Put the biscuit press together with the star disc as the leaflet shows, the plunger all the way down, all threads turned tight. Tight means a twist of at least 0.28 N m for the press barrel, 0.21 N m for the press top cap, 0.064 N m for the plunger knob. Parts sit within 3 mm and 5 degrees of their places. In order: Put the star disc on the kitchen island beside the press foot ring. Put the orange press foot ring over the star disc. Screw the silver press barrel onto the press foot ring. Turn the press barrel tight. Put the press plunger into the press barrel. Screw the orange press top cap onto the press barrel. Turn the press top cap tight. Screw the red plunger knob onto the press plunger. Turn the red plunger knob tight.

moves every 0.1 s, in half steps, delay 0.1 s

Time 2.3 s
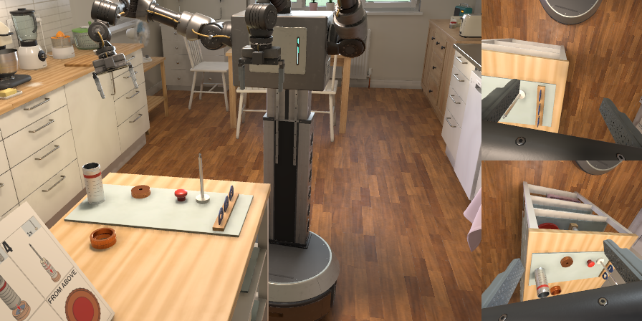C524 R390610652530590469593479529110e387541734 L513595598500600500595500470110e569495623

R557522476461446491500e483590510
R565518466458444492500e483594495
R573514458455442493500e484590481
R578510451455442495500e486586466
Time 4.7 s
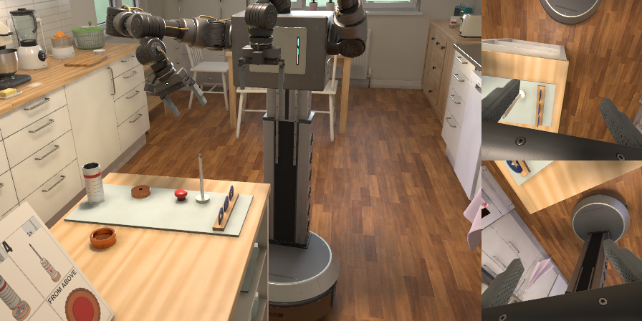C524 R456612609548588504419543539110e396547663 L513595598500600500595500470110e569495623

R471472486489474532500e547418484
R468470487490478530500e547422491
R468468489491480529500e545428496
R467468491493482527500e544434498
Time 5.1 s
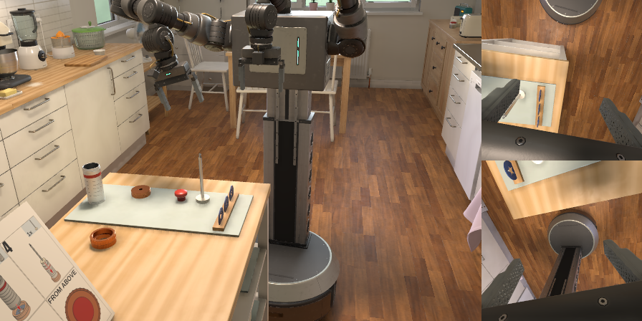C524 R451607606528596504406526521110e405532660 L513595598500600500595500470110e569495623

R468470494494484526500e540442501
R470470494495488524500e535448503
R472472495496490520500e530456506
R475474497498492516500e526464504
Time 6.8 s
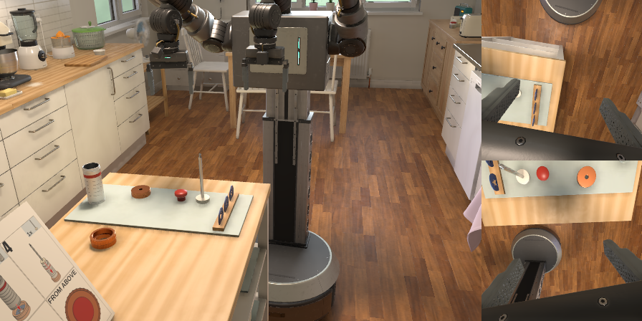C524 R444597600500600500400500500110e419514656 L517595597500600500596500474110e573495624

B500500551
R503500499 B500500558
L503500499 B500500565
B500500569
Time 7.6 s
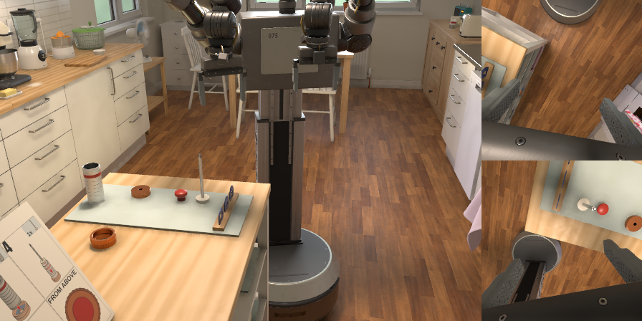C524 R488597573500600500406500466110e445514617 L558595595500600500600500509110e600495640

B500500587
B500500587
R499498502 B500500588
B500500587
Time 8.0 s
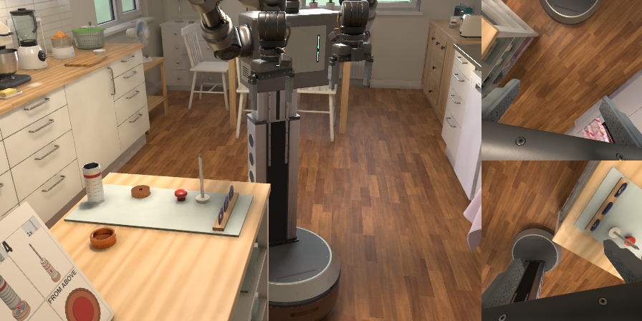C524 R523597564500600500418500443110e471514596 L585595603500600500595500533110e615495656

L500500500 B500500584
B500500581
B500500576
B500500571
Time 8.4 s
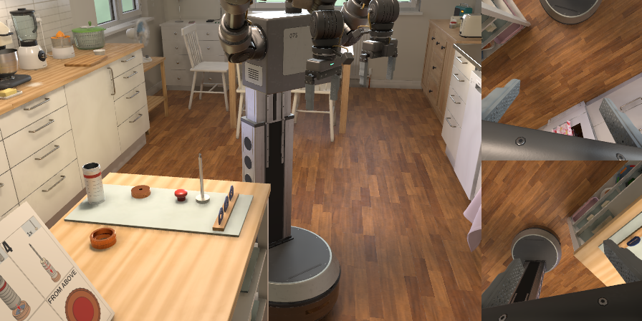C524 R558596564500600500434500425110e500514582 L609595616500600500584500554110e626495676

B500500566
B500500560
R498500499 B500500553
B500500546
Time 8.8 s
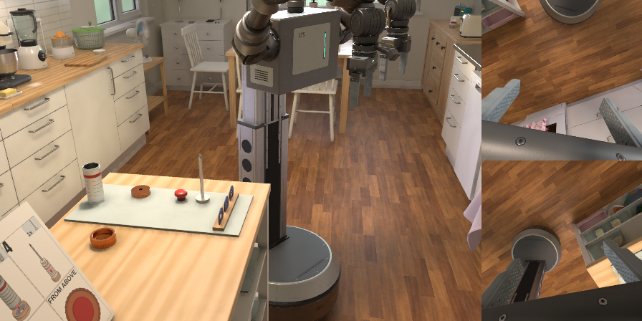C524 R586596570500600500449500414110e525514577 L626595631500600500572500569110e630495692

R496500499 L498500499 B500500536
B500500529
R496500499500502500500 B500500520
B500500511
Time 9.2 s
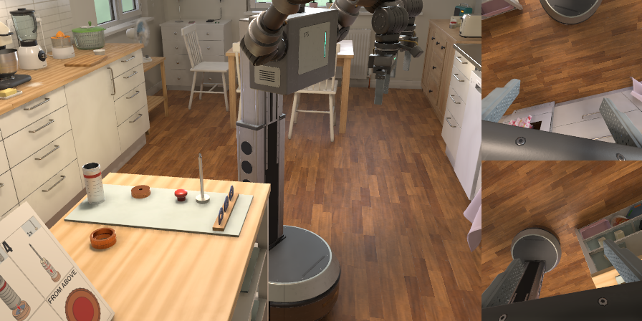C524 R601597576500600500459500409110e539514576 L634595641500600500564500577110e632495702

R498500499 L496500499 B501500502
B505500496
L499500497 B510500491
B516500486
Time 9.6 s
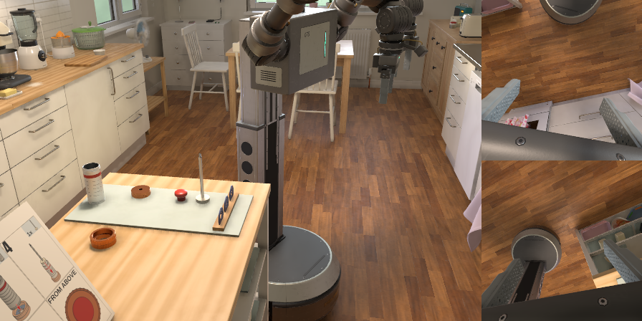C524 R603596577500600500460500408110e542514575 L635595642500600500562500578110e632495703

B521500481
B527499476
R499500497 L501500498 B532499472
B537499469
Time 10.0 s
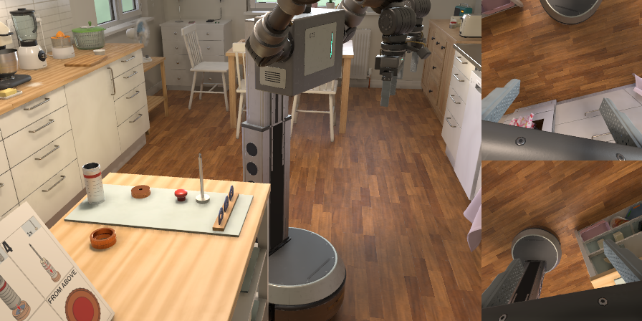C524 R603596568500600500455500411110e541514570 L638595632500600500566500575110e638495693

B542499466
B547498460
L501502496 B552498456
B556498453
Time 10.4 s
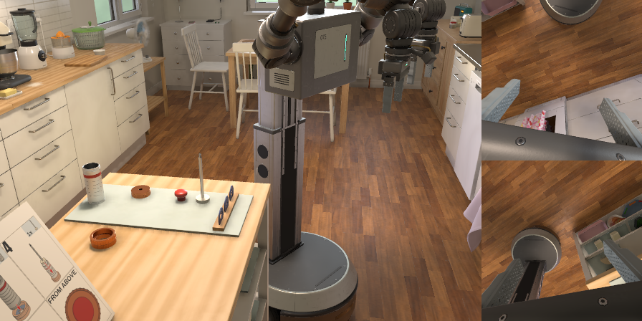C524 R601596552500600500447500415110e540514560 L642594612500600500573500568110e649495673

B559497452
B563497446
B566497445
B568496444
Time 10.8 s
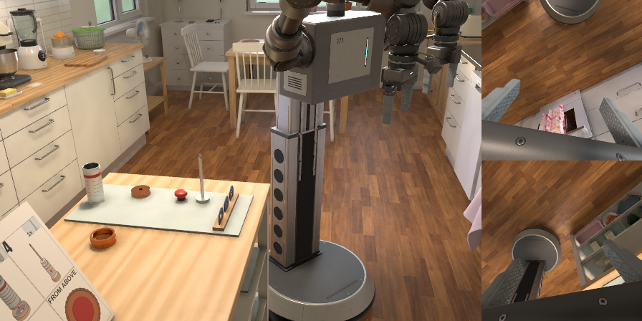C524 R596596529500600500435500424110e536514545 L645595582500600500582500557110e660495642

B571496440
B574496438
R497502497 B575496438
B576495436
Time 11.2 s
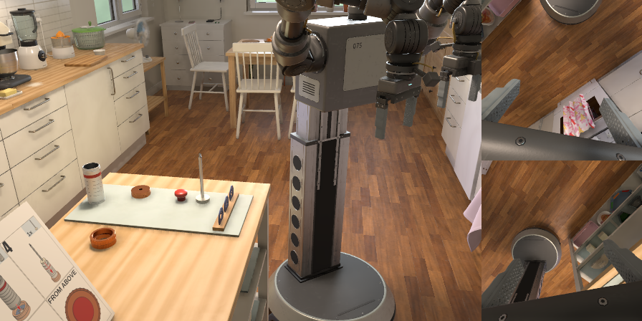C524 R586596503500600500423500436110e530514528 L644595547500600500591500542110e668495603

B579495434
B579495434
B578495436
B578495435
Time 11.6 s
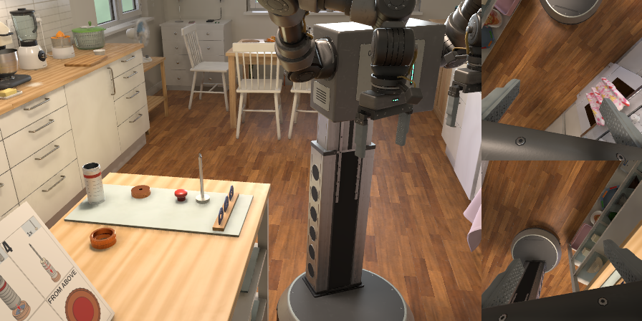C524 R569596476500600500413500451110e519514512 L635595508500600500597500525110e669495559

B577495437
R499498504 B578495435
B576495437
B574495439
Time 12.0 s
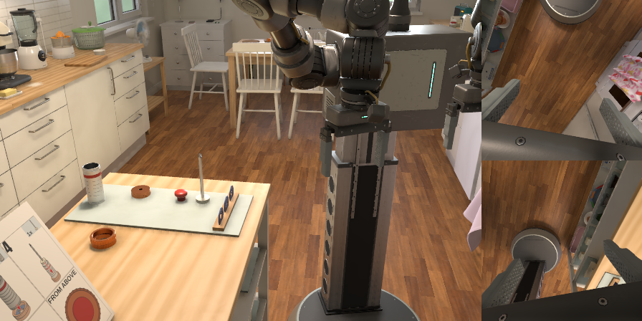C524 R548596453500600500405500469110e506514497 L619595473500600500600500506110e662495516

B570496442
B569496444
B566496446
B563496448
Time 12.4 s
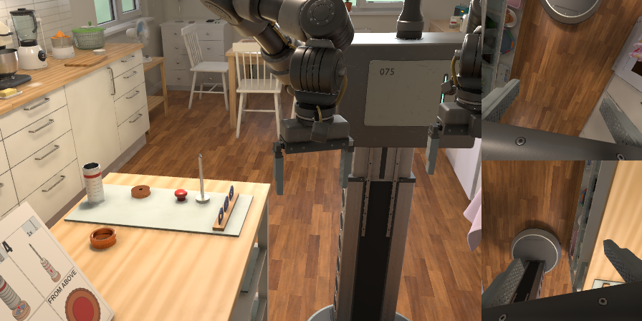C524 R525597435500600500401500485110e492514486 L598595442500600500599500489110e648495477

B558497452
B556497455
B551497459
B546498463
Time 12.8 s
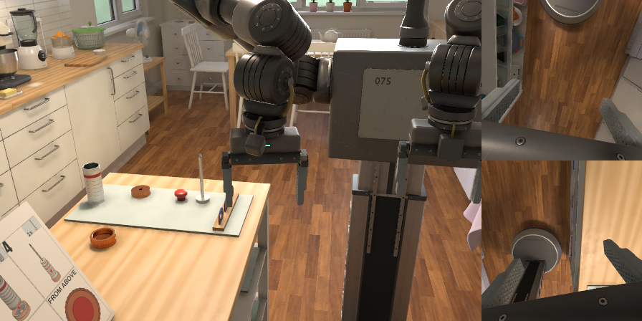C524 R503597423500600500400500500110e478514479 L576595420500600500597500474110e632495448

R503498503 B541498468
B536498472
L503498503 B532498475
B527499482
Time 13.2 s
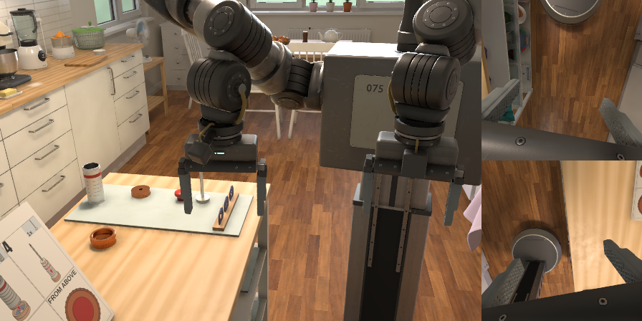C524 R487597417500600500401500511110e468514476 L559595407500600500593500464110e617495428

R502500501 L502498501 B521499487
R503498499 B515499491
L506498502 B510499493
hold
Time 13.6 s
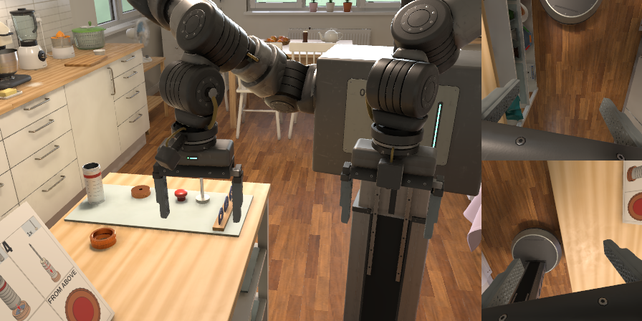C524 R479597414500600500401500516110e462514474 L550595400500600500591500459110e609495418

B501499494
B500499485
B500499474
R497502503 B499499465
